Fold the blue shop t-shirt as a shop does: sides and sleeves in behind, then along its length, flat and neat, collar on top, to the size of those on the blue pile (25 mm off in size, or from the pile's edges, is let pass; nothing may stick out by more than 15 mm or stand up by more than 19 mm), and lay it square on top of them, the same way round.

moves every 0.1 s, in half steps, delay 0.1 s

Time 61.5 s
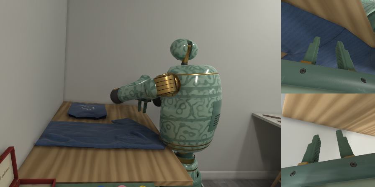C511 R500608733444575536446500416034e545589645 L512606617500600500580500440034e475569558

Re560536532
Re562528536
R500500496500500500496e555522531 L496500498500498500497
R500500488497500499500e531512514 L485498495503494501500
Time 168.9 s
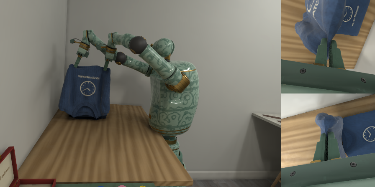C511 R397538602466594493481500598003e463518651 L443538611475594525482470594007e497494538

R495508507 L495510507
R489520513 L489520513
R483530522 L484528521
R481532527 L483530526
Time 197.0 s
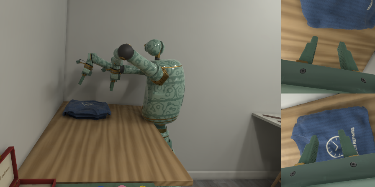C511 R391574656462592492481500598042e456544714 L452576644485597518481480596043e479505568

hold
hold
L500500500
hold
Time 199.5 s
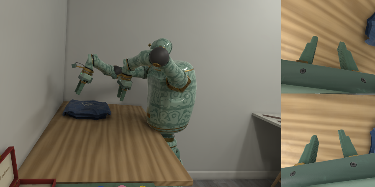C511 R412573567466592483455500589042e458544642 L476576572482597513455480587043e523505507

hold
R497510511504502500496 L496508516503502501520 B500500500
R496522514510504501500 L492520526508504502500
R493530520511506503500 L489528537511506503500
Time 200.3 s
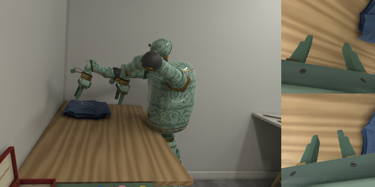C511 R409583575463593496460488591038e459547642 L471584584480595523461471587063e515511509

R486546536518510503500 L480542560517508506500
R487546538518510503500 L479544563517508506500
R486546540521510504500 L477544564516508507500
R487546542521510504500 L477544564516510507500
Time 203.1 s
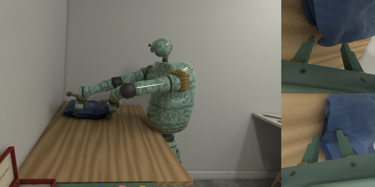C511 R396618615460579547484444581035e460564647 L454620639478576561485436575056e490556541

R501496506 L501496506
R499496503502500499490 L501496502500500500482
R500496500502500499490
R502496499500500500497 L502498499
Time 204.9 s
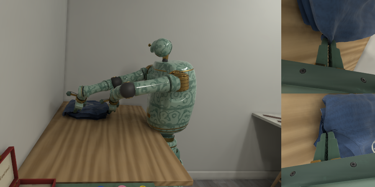C511 R396617616461579547484443581003e459564649 L453619641478576561485436575004e489556542

hold
hold
hold
hold
hold
hold
L502500499
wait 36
R501484502496500500500 L501488502497500499500e494482506
R500470504490500499500 L502478503495500499500e490468510
R500460507487500498500 L501470506490500499500e490462515
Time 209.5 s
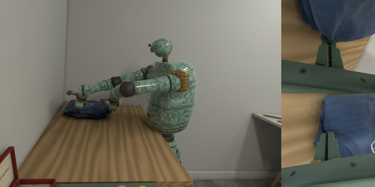C511 R396615616461580545484445582003e458564650 L453617641478577560485437576004e489554543

R501454509486500496500 L499466505489500497500
R501448509485500497500 L500462507489500497500
R498446513484500496500 L500460507487500498500
R497444518482500497500 L500458512485500497500
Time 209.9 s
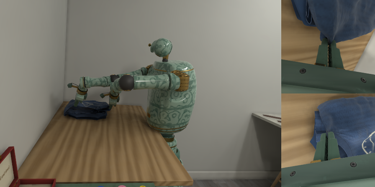C511 R396605618462585536483455588003e455562659 L453610642479582554484443580004e486546546

R495442524482500497500 L497456515485500497500
R497444530481502495500 L498456520485500497500
R496444533481502495500 L496458521485500497500
R493448536480500498500 L495460524486500496500
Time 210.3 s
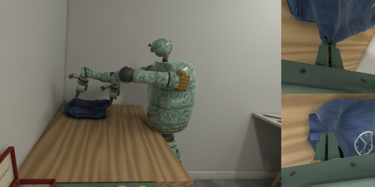C511 R395593624465591524482469593003e451559670 L452601645481588544482453586004e485536554

R494454541480500498500 L495462528487500498500
R493460543481500495500 L497466530487500498500
R493462543484500496500 L497470530487500498500
R494468541485500497500 L495474528487502498500
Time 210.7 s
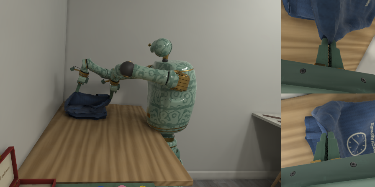C511 R393584632468594510481483597003e450556682 L451593651483592535481462590004e484529564

R493472539485500497500 L495478528488502500500
R494478534486500496500 L496480525490500499500
R495482528489500497500 L498484520493498500500
R497488515 L499490510496500500500
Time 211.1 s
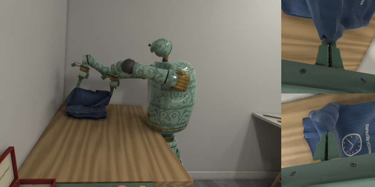C511 R391578640470595500481494598003e450554691 L450589657485595528481469593004e485526575

hold
R502498499
hold
hold
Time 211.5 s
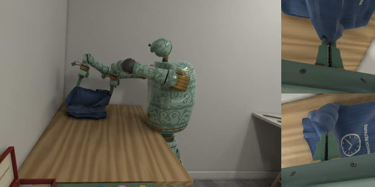C511 R391577642470595499481495598003e450554693 L450588658484595527482470594004e486525577

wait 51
R501498497
R501500495 L502500496 B500499499
R503500489 L501500490500498500500 B500498498
R503498482500498500500 L501498486 B500496496
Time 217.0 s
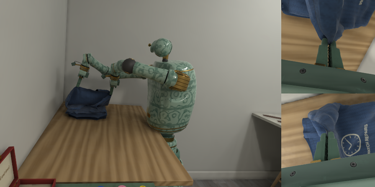C511 R391577641470595499481495598003e450554693 L450588658484595527482470594004e486525577

R504498475 L502498480499498498500 B500494494
R505498469500496500500 L504500475499498498500 B500492493
R505498465 L503500470500496500500 B500491492
R506498459500496500500 L504500467500496500500 B500490491
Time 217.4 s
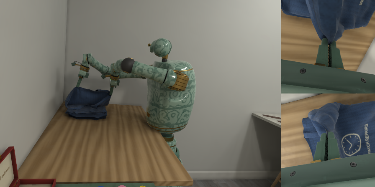C511 R391577641470595499481495598003e450554693 L450588658485595527481470594004e484524576

R508498454500496500500 L506498462500496500500 B500489490
R508500449498496501500 L505498458498496501500 B500488488
R507500445498494501500 L503500454497494499500 B500486487
R508498442500494500500 L505500453499494498500 B500485487
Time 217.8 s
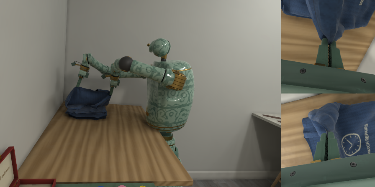C511 R391577641470595499481495598003e450553694 L450588657484595527481470594004e481522575

R507498440500494500500 L506498450500494500500 B500485486
R508498435500494500500 L506498446500494500500 B501485485
R509498432500494500500 L506500446499494498500 B501484485
R509498432498494501500 L505500444499494498500e509484451 B500483485
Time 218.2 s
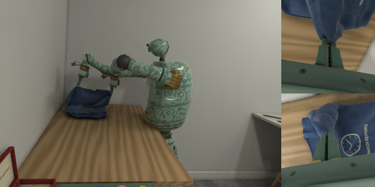C511 R391578641471596499481495598003e450551694 L450588658484595527481470594004e477520575

R510498434498494501500 L506498446498494501500 B500483484
R510498434499494503500 L507498445498494501500 B500483484
R509498432501494502500 L506500446499494498500 B500484485
R509500432500494500500 L504500447499494498500 B500484485
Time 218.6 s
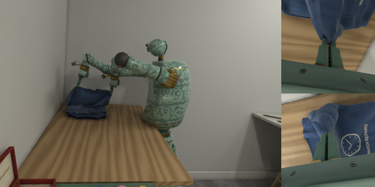C511 R391577642470595499481495598003e451549695 L450588658484595527481470594004e474517575

R508498435500494500500 L507498448500496500500 B500484485
R509498439498494501500 L506498450500496500500 B500485486
R508496442498494501500 L505500453499494498500 B500486487
R506498443 L505500453497494499500 B500486487
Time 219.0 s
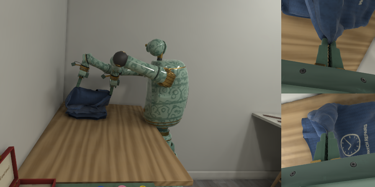C511 R391578642470595499481495598003e454546694 L450588658485595527482470594004e472516575

R507498448500496500500 L505498458498496501500 B500487488
R506498455 L504498463500496500500 B500489489
R506498459500496500500 L503500466500496500500 B500490490
R506498462501496502500 L503500470 B500491492
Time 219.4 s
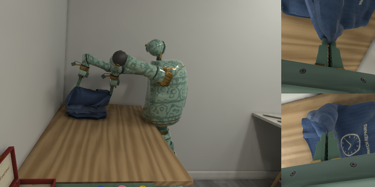C511 R391577642471596499481495598003e458541691 L450588658485595527481470594004e471516575

R505498469499496503500 L503498477500498500500 B500492493
R503498477 L503498482500498500500 B500494494
R502498483 L503500485 B500496496
R502498487 L501500490498498501500 B500497498
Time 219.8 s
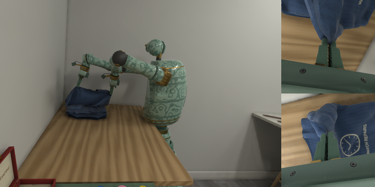C511 R391577643470595499481495598003e462538689 L450588659485595527482470594004e470516575

L501498495
R502498499
hold
hold
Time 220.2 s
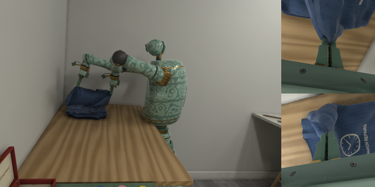C511 R391577642470595499481495598003e463536688 L450588659484595527481471594004e470515576

hold
R501498502
hold
hold
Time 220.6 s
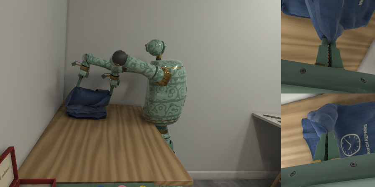C511 R391577642470595499481495598003e463536688 L450588658484595527481471594004e470515576

hold
R499494514 L498496513497500499500
R495490528499500498500 L495494528
R494490541 L494494541496500500500
R493490543498500497500 L491492544496500500500
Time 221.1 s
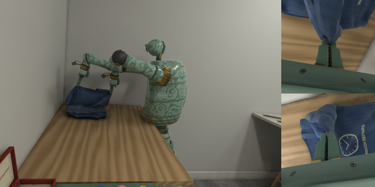C511 R390576645470595499481495598003e462538691 L449588661485595526481472594004e469514579

R491490549 L490492547495500499500
R491490552500500496500 L490496550495500499500
R489494557 L490502554493500500500
R489498560498500497500 L488506555493500500500
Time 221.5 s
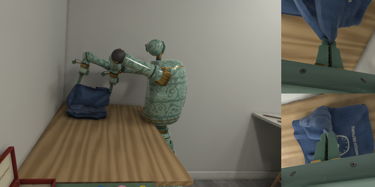C511 R388574655472596498481496598003e458540701 L447586671486597522481476595004e467513591

R491506563498500497500 L489512557493500500500
R490510562 L489518557493500500500
R490516559500500496500 L490524554495500499500
R492520558 L488528551495500499500
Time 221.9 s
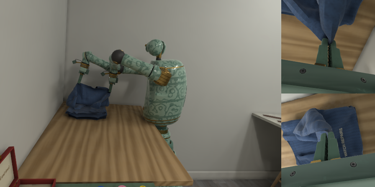C511 R386575667474597497481498598003e455544711 L444589682486598517481481596004e465515607

R492524553498500497500 L489530545496500500500
R491524549498498497500 L492532542494500501500
R493526543 L494530538494500501500
R495526540501500497500 L494530534496500500500
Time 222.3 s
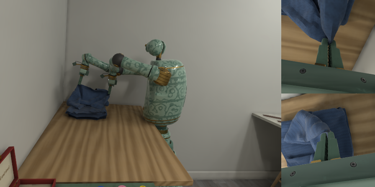C511 R383580680477597496481499598003e455548719 L441596694488599511480486597004e465521620

R496522533 L494528526497500499500
R496518525499500498500 L496522521497500499500
R497508515 L498512513
L500502504
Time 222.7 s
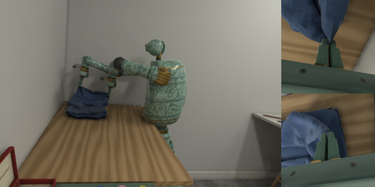C511 R382586687479598496480500598003e455551724 L440602700488599508480489597004e466527629

R502498499
hold
hold
hold
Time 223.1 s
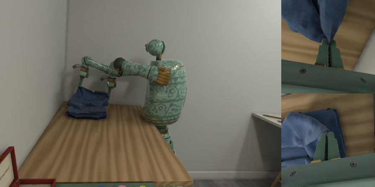C511 R382586688479598496480500598003e455551724 L440602700488599508480489597004e466528629

hold
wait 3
L495512503508500502500
L486524508516500504500
L483530510521500504500
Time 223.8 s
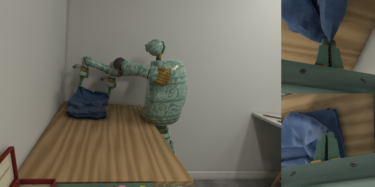C511 R382586688479598496480500598003e455551724 L439603701488599510480487597004e466529629

L485528511521500504500
L491520508514500504500
L496512505505500501512
hold
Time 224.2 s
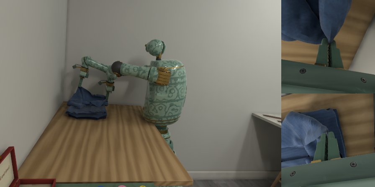C511 R382586688479598496480500598003e455551724 L436609703485596523481474595004e464534624

L498500501500500500514
L500496500
L503494501500500500510
L502480499
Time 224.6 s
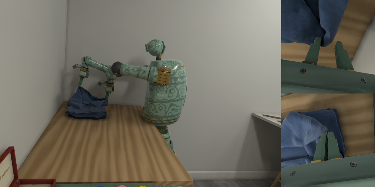C511 R382586688479598496480500598003e455551724 L436610703485596524481474595030e464535624

L501466497
L501456495503500501500
L504454491
L505454481
